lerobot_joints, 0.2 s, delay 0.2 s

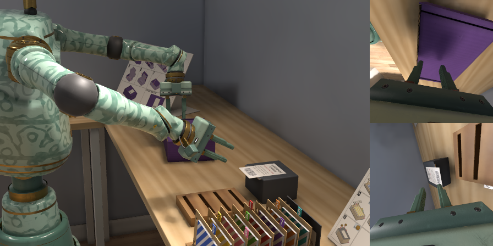R joints 93 74 -115 113 13 -41 13, 562 -370 146, 88 5 -48, -48 -4 -88, 30. L joints 81 27 -81 83 117 -89 -18, 519 70 119, -4 -35 -94, 99 -13 0, 41. Torso joints 362. Base. Camera 161 -1581 647, 22 92 -31, 97 -23 1
{"right_j1.pos": 93.1, "right_j2.pos": 73.5, "right_j3.pos": -115.1, "right_j4.pos": 113.0, "right_j5.pos": 12.8, "right_j6.pos": -40.6, "right_j7.pos": 13.4, "right_grip.pos": 27, "left_j1.pos": 81.0, "left_j2.pos": 27.5, "left_j3.pos": -81.5, "left_j4.pos": 83.1, "left_j5.pos": 117.2, "left_j6.pos": -89.3, "left_j7.pos": -18.5, "left_grip.pos": 38, "t1.pos": 361.5, "forward.pos": 0.0, "left.pos": 0.0, "turn_left.pos": 0.0}

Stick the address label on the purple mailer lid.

{"right_j1.pos": 77.6, "right_j2.pos": 64.8, "right_j3.pos": -110.0, "right_j4.pos": 100.2, "right_j5.pos": -16.4, "right_j6.pos": -42.1, "right_j7.pos": 39.7, "right_grip.pos": 23, "left_j1.pos": 82.8, "left_j2.pos": 22.0, "left_j3.pos": -78.6, "left_j4.pos": 63.0, "left_j5.pos": 121.6, "left_j6.pos": -94.6, "left_j7.pos": -30.4, "left_grip.pos": 7, "t1.pos": 361.9, "forward.pos": 0.0, "left.pos": 0.0, "turn_left.pos": 0.0}
